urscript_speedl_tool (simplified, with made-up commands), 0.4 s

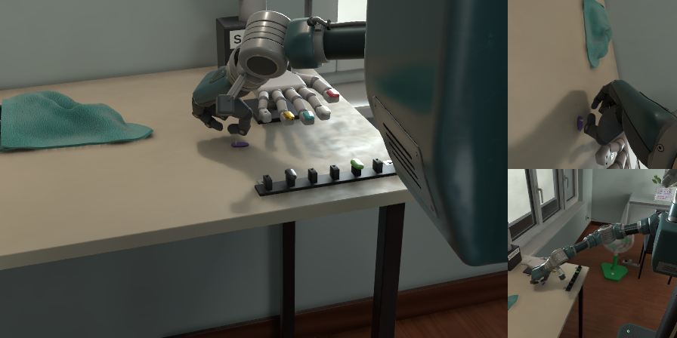R -53 512 1128, 17 91 37, -87 -4 49, 3, tips 17 33 106, 18 58 107, 7 43 74, -10 40 66, -21 39 59. Base. Camera 534, -1 46 89, 100 2 0

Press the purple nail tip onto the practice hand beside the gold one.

speedl(in_tool([0.003, -0.029, 0.011, 0.13, -0.05, 0.05]), a=5)
rq_move(253)
set_thumb([0.000, 0.002, 0.002])
set_index([0.000, 0.000, 0.001])
set_middle([0.000, 0.000, 0.000])
set_ring([0.001, 0.000, 0.000])
set_little([-0.001, -0.003, 0.000])
set_base([0.000, 0.000, 0.000])
